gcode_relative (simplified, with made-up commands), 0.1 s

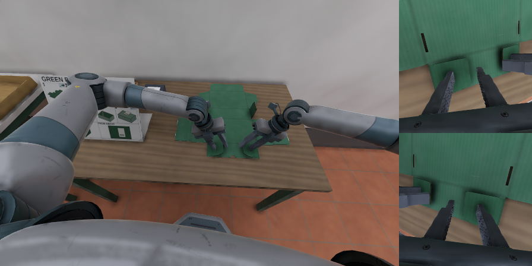R 513 -149 36, -5 42 -91, 10 -90 -42, 46. L 499 -26 35, 4 -42 -91, 10 -90 42, 46. Base. Head 9 54. Camera 125 11 646, 57 9 -81, 16 -99 0

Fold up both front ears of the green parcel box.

T1 G91 G1 X0.1 Y-0.9 Z2.4 A0.0 B0.0 C0.0 S46.3
T2 G91 G1 X-0.3 Y0.5 Z2.3 A0.0 B0.0 C0.0 S46.4
